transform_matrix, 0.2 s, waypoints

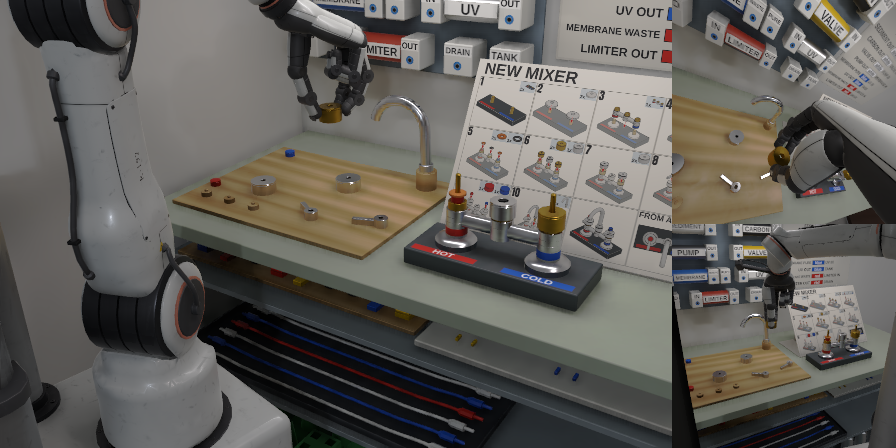R 531 195 216, 4 -1 -100, 97 -23 4, 29, tips 22 39 176, 35 90 178, 9 90 178, -15 61 79, -31 59 72. Base. Camera -274 -738 587, 59 68 -43, 74 -67 -4
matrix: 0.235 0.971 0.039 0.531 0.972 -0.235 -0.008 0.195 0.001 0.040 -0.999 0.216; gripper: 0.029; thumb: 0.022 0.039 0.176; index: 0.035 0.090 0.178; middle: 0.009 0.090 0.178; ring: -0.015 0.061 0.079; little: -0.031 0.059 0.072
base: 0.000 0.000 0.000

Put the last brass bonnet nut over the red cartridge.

matrix: 0.089 0.995 0.047 0.539 0.996 -0.089 0.001 0.146 0.005 0.047 -0.999 0.215; gripper: 0.015; thumb: 0.024 0.070 0.167; index: 0.032 0.073 0.173; middle: 0.008 0.078 0.173; ring: -0.015 0.062 0.079; little: -0.030 0.059 0.073
